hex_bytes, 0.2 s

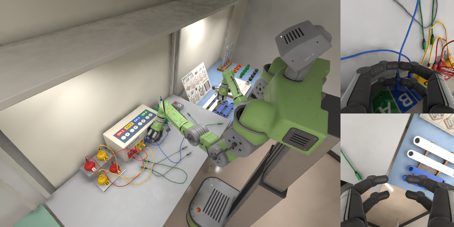R 433 876 1095, 0 100 0, 18 0 98, 33, tips 19 -24 130, 18 24 130, -18 24 130, -18 -25 131. L -86 937 731, -29 87 -41, -50 -50 -71, 0, tips 19 8 130, 18 -4 131, -18 -9 129, -18 11 129. Base. Camera 977, 2 68 73, 100 -3 0

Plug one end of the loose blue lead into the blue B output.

800800800800800800BDE8008008008008008008008008008008008007F78027FE800800800FFF8008008008008008008008008008008008007FB800801
